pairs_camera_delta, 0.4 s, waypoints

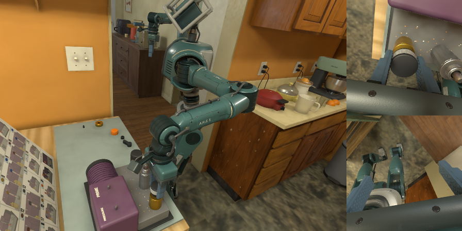R -146 -412 1266, -13 87 47, -2 -48 88, 110. L -50 218 575, -13 87 47, -50 -47 73, 38. Base. Camera 604, 13 -87 -47

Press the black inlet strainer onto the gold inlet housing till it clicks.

R: position x=+0 y=+0 z=+0 | L: position x=-3 y=+10 z=+6 rotation rx=+0.0 ry=-0.1 rz=+0.1 grip=-8 | base forward=+0 left=+0 turn_left=+0.0
